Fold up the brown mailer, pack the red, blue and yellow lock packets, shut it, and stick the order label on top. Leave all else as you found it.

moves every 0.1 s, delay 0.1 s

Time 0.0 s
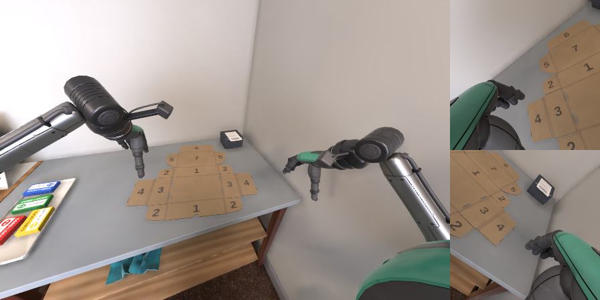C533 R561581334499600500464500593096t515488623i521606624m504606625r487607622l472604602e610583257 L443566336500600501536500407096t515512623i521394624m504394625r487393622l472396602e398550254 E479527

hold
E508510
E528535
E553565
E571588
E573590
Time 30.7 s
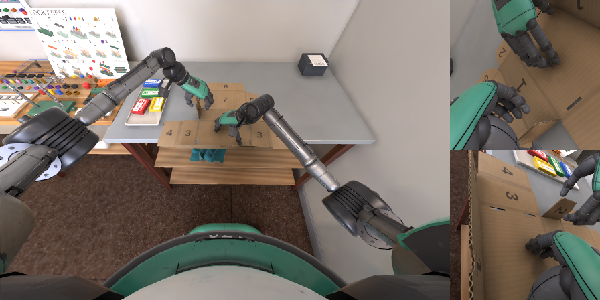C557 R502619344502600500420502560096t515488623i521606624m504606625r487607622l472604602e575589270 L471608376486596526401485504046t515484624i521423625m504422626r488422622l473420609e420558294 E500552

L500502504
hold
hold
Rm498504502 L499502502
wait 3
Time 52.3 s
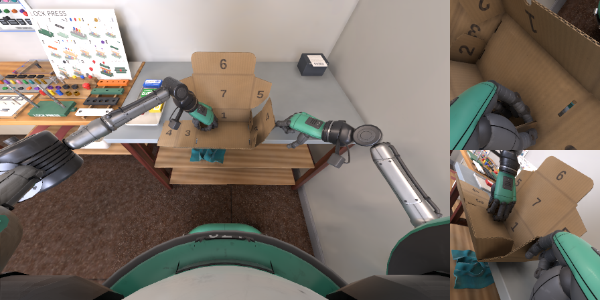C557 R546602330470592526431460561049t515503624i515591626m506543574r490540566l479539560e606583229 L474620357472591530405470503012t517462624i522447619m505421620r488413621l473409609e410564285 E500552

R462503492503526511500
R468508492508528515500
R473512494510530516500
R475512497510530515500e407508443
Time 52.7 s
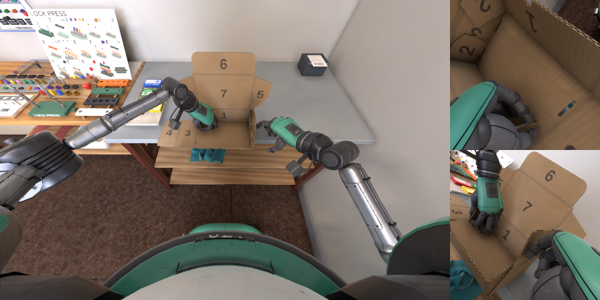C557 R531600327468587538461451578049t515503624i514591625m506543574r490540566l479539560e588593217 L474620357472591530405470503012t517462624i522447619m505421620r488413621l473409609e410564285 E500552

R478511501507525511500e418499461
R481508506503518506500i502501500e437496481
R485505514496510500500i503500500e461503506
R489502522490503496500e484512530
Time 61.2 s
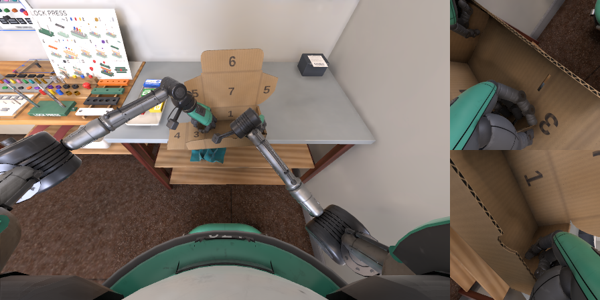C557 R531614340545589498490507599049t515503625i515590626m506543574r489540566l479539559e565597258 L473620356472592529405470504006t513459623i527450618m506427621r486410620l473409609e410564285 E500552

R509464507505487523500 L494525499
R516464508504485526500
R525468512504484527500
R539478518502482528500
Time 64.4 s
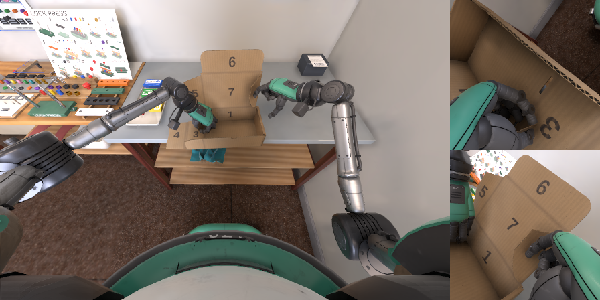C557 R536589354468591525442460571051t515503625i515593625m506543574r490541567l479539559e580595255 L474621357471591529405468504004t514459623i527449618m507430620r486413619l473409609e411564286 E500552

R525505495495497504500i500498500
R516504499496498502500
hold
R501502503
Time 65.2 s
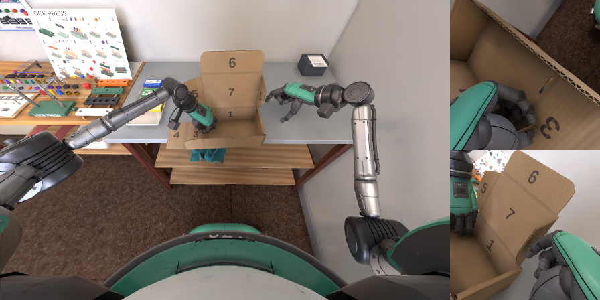C557 R543590351464591520440462570050t515503625i515592625m506543574r490541567l479539559e583594254 L473621356471591529405468504004t514459623i527449618m506430620r486413619l473409609e411564285 E500552

R486501478507480481500e512495498 L496484497t500501500i501500500m500501500r500501500
R480502479509477479500 L500470497t501502500m501502499r500500499
R472504488512475480500 L504460497t500503500i501499500m501501499r500499499l500498499
R465506500514475482500 L504461496t500502500i501498500m501498500r500497500l500497499
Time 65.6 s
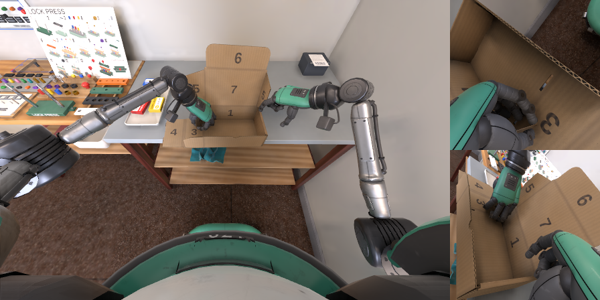C557 R538591342484596524415475546050t515503625i515591625m506543574r490541567l479539559e588592252 L473612354466591525407464505007t514461623i528448619m506429620r486413619l473408608e410561285 E500552

R460509509515474484500 L499467490498495499500t500508501i501493502m500494502r500496501l500496498
R459511513514474484500 L492474480497490495500t501519501i500483505m499487503r501492502l500493497
R464516514513477485500 L482486465496482491500t501525501i497475506m498481504r501488502l500492496e464497474
R471522513511482488500 L475494452495476488500t501526501i497474505m498480503r501488501l500493496
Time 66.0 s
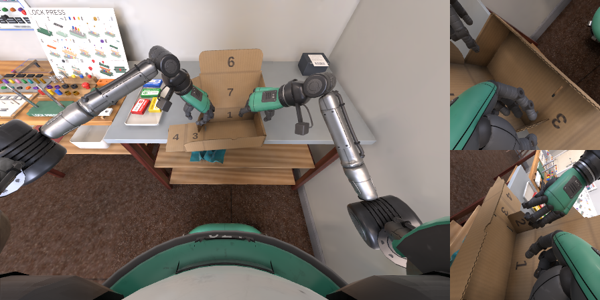C557 R522594346495592540401492507050t515503625i515591625m506543574r490541567l479539559e586589261 L472599347468593520405468497030t514473624i529436622m506419623r486406620l473404606e406558285 E500552

R483533511507489494500 L472499446494472486500t500523500i496475502m499481501r501493501l499494497
R494539511 L473499446494472485500t500517500i496482501m499485501r500494500
R502541509 L475500451495475487500i496489500m499492500r500497500
R503535508 L479501459495479489500i497496500m499498500
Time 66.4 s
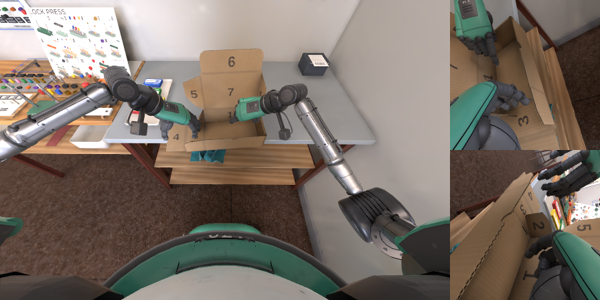C557 R516608351497588547400500494050t515503625i515591625m506543574r490541567l479539559e583588265 L462598325483598504408485462083t515500625i524406626m504396626r487394621l472396602e387555265 E500552

R505527505500500500500e496505494 L485501469496484492500m500503500
R506519502 L490500479497489494500m500504500
R507515500 L494500489498494497500m500504500
R506513500 Lm500504500r500501500
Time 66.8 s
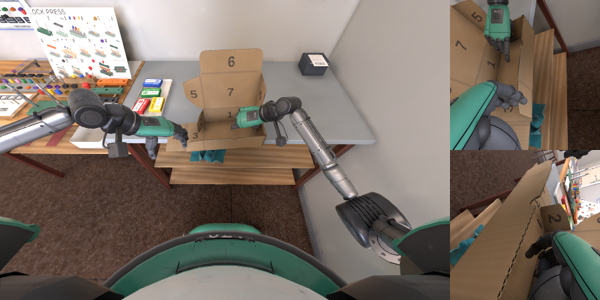C557 R518618353497588547400500494050t515503625i515591625m506543574r490541567l479539559e582590263 L456598313494600497417493445086t515502625i522404626m504398625r487394621l472396602e377544248 E500552

R504513500 Lm500504500r500502500
R502513500i500499501 Lm500504500r500503500
R502513500 Lr500504500l500501500
Ri502499501 Lr500504500l500502501
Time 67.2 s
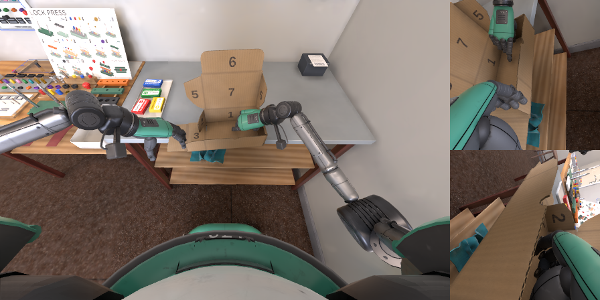C557 R519620354496587549400499494050t512503624i513591625m506543574r490541567l479539559e582591262 L456598313494600497417493444083t515502625i522404626m504403625r487397621l472396602e376543248 E500552

Lr500504500l500502501
Rt504501500 Lr500504500l500502502
Rt505501500i504499501 Li499500500r500504500l500503502
Lt500501500i498498500m500506499r500504500
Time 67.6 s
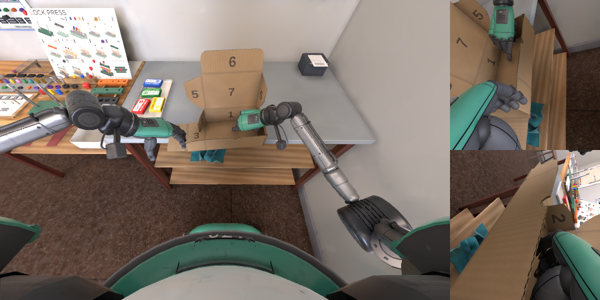C557 R519620354496587549400499494050t512503624i513591625m506543574r490541567l479539559e583591262 L456599313494600496417493444083t515502625i522404626m504404625r487402621l472399604e376543248 E500552

R502512502 Lt500504499i497495499m500527492r500521498l501510504
Rt506501500i505498500 Lt500507499i495492498m501547470r501547481l504536503
Lt500509499i495492498m502544455r502551460l507558482
Rt506501500 Lr502535450l506550459
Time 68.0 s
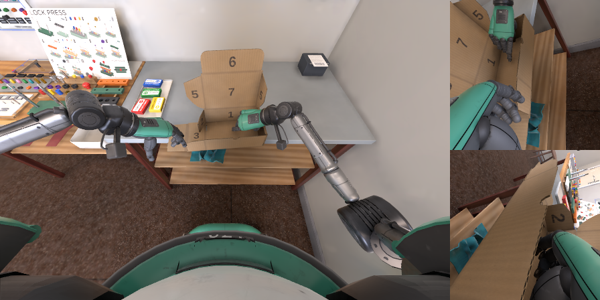C557 R519620354496587549400499494050t513503624i514591625m506543574r490541567l479539559e583591262 L456599313494600496417493444072t515507624i517398625m505442608r488437612l474423610e376543248 E500552

Lr501513463l503525453
Rt506502500 Lm501502493r501502483l501505473
Lm500500495r501500495
Ri504497501 Ll501500498
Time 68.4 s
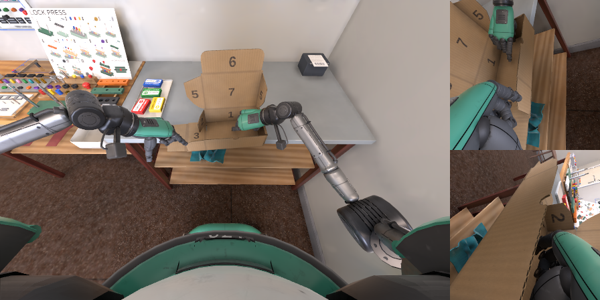C557 R519620354496587549400499494050t514502624i515591625m506543574r490541567l479539559e583591262 L456599313494600496417493444072t515512623i515394624m506457578r490460567l479462563e376543247 E500552

Rt507502501 Lr500500499e500504498
Lm500500499e502511497
Ri504497502 Ll500500499e503516496
Le504520495
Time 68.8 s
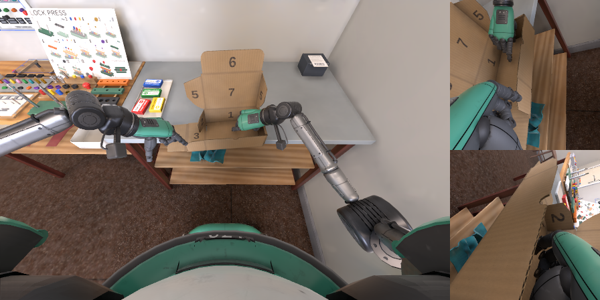C557 R519620354496587549400499494050t514503624i515592625m506543574r490541567l479539559e582591262 L456599313494600496417493444072t515512623i515394624m506456575r490460566l479462561e377546247 E500552

Rt507502500 Le506524494
Ri504496501 Ll500499499e508528493
Le511532492
Le515536492
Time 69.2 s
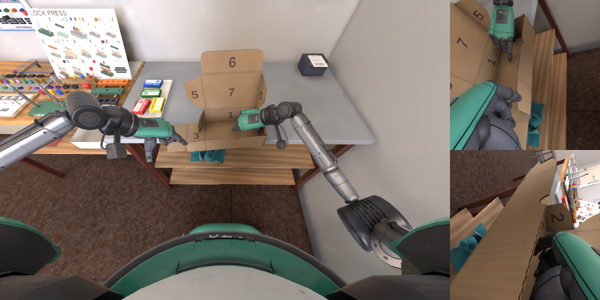C557 R519620354496587549400498494050t515503624i515591626m506543574r490541567l479539559e583591262 L456599313494600497417493444072t515512623i515394624m506456574r490460566l479461560e380558244 E500552

Le519539492
Ri504496500 L501501502500500500500e523541492
Le528541493
Le532540494
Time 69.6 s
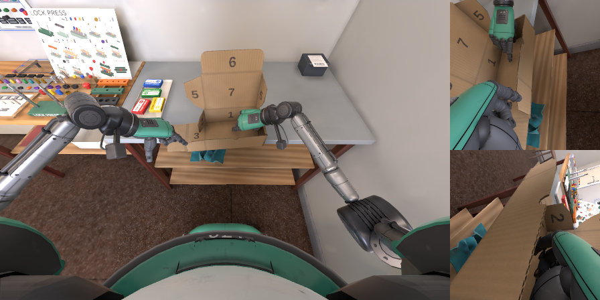C557 R519620354496587549400498494050t515502624i515591625m506543574r490541567l479539559e583591262 L456599313494600497417494444072t515512623i515394624m506456574r490460566l479461560e387570241 E500552

Le536538496
Rt507503501 Le536533497
L501500501e524520499
Le510507500
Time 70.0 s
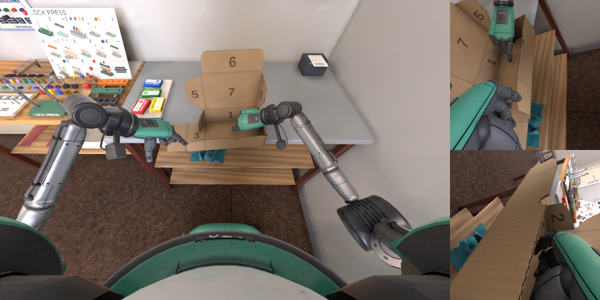C557 R519620354496587549400499494050t515502624i515591625m506543574r490541567l479539559e582591262 L456599313494600497417494444072t515512623i515394624m506456574r490460566l479461560e401586239 E500552

Ri503495501
Rt507503500
hold
L502504503t500491501i500504501
L507514504500499499500t500490502i500509502
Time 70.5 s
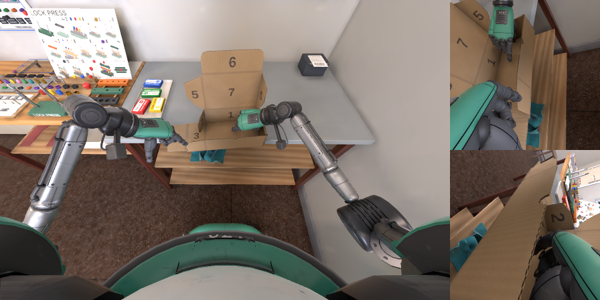C557 R519620354496587549400499494050t515502624i515591625m506543574r490541567l479539559e582591262 L456599313494600497417493444071t515512623i515394624m506456574r490460566l479461560e403588239 E500552

Rt508504501 L512525506500498499500t500491501i500511501
Ri503494502 L514530507500497499500t500494500
L512528512500497499500t500496500i500505500
L505518522t500499500
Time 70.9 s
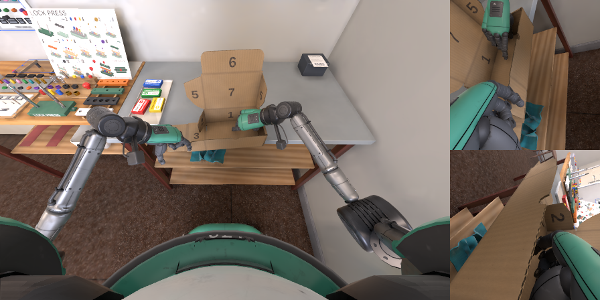C557 R519620354496587549400499494050t515503625i515591626m506543574r490541567l479539559e582591262 L460609315495600497419494442054t515501624i515406625m506456574r490460566l479461560e406590237 E500552

L499508532t500490501i500512501m500500498r500500499l500500498
L501499537t500499500i500501500m501500500r500499500l500500499
Ri503494500 L509496536t500490500i500508500m500500499r500500499l500500499
Rt508504500 L519495532t500502499i499494499m500500501r500500501l500500501
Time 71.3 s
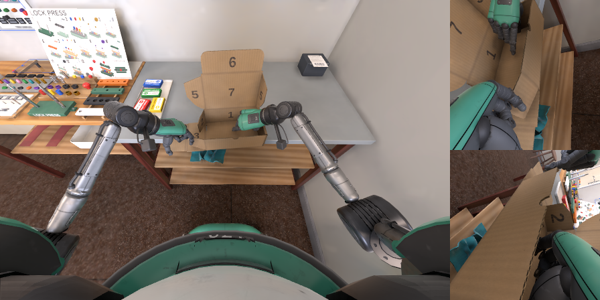C557 R519620354496587549400499493049t515503625i515591626m506543574r490541567l479539559e583591262 L461611327496600497419495441045t515495625i515414626m506456574r490460566l478461559e409590245 E500552

Ri503494500 L527496526
L533497517i499491499e523504522
L536499508i500494499
L536501497
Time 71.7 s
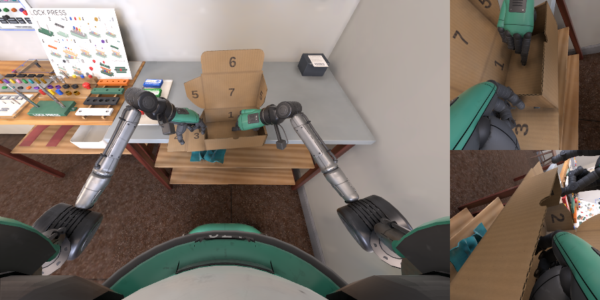C557 R519620354496587549400499494050t515502624i515591625m506543574r490541567l479539559e583591262 L472609336496600496419495441048t515496624i514409625m506456574r490460566l478461560e417591257 E500552

Rt508505500 L533502489
Ri503493501 L527503482i501499500
L519502481
L509501488i501500501
